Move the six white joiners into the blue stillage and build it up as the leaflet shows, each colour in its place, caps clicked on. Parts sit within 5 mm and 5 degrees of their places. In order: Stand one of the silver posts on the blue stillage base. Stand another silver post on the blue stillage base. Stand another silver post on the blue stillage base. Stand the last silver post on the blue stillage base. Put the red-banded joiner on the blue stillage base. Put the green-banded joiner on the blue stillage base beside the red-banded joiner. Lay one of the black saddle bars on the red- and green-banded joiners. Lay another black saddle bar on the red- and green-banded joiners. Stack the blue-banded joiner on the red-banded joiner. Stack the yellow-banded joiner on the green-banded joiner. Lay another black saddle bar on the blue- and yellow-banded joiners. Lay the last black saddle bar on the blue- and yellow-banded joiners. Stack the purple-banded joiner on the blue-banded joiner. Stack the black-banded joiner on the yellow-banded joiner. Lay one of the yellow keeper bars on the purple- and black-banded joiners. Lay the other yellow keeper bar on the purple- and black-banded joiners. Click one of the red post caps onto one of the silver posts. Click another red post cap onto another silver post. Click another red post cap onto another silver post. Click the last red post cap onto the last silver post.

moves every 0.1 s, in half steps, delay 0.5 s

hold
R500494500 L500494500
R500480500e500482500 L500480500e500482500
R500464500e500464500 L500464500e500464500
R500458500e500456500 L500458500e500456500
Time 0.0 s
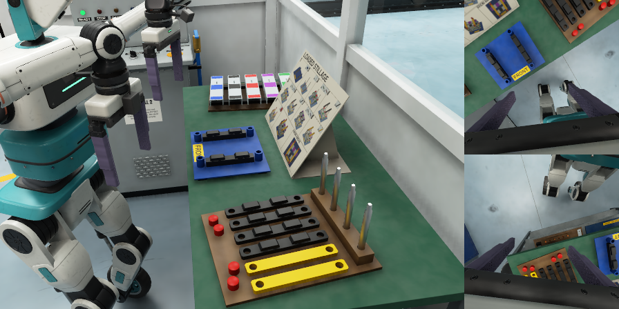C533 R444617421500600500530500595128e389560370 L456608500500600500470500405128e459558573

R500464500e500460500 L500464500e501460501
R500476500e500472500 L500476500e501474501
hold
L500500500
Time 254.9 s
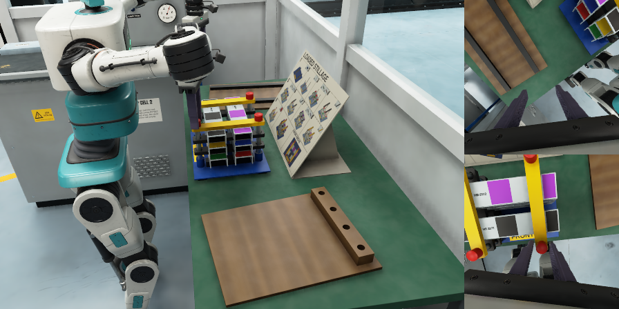C533 R472639506500600500486500401039e480562432 L467629621500600500461500408068e406573661

R500446500
R500462500
R500480500
R500494500
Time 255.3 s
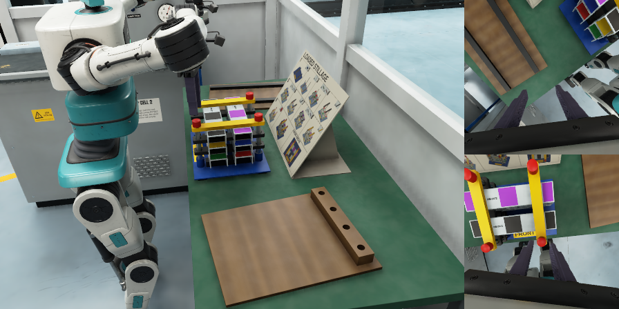C533 R472626506500600500486500401039e478556431 L467629621500600500461500408068e406573661

hold
hold
hold
hold
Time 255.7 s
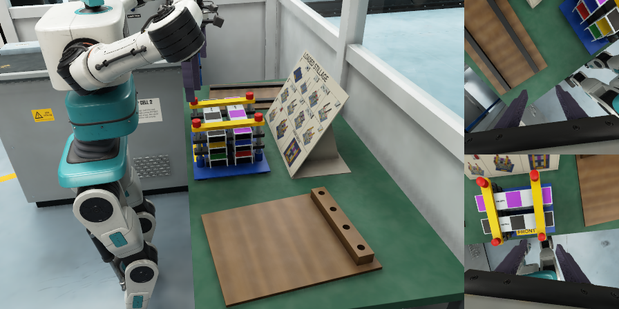C533 R472615506500600500486500401070e476551431 L467629621500600500461500408068e406573661

hold
hold
hold
hold
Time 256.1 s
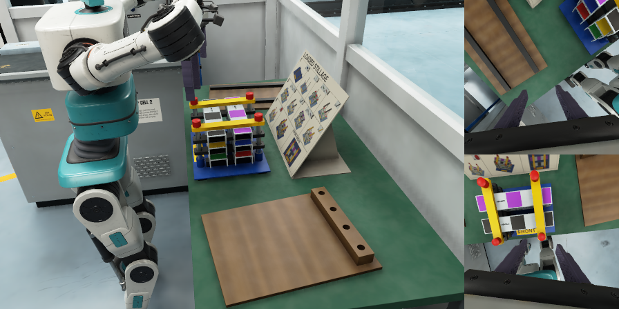C533 R472615506500600500486500401070e475551431 L467629621500600500461500408068e406573661

hold
hold
hold
hold
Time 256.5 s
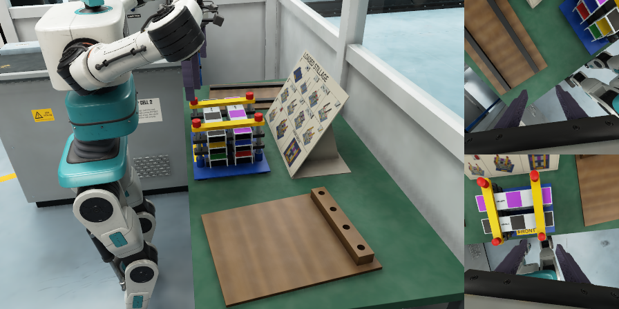C533 R472615506500600500486500401070e475551431 L467629621500600500461500408068e406573661

done
